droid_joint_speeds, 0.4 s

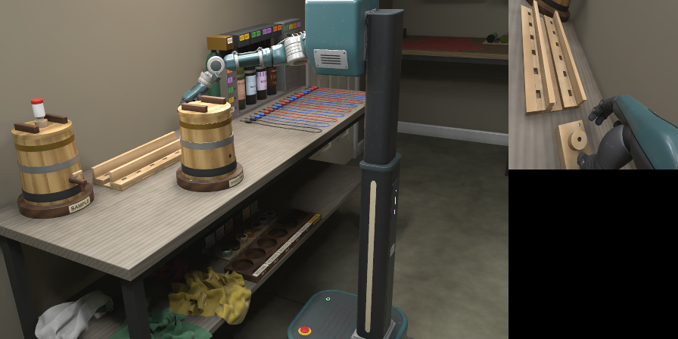R joints 60 26 -68 65 70 -48 -13, 672 -51 96, 0 0 -100, 71 70 0, 54, tips 15 12 124, 24 81 125, 6 81 125, -10 40 66, -22 39 60. Torso joints 844. Base. Camera -561 1559 676, 48 -79 -37, -86 -50 -4

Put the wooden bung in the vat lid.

[-0.10, -0.13, 0.00, -0.23, -0.01, 0.14, -0.11, 0.47, 0.000, 0.007, 0.000, 0.000, -0.008, 0.000, 0.000, -0.005, 0.000, 0.000, 0.000, 0.000, 0.000, 0.000, 0.000, 0.000, 0.000, 0.000, 0.000]
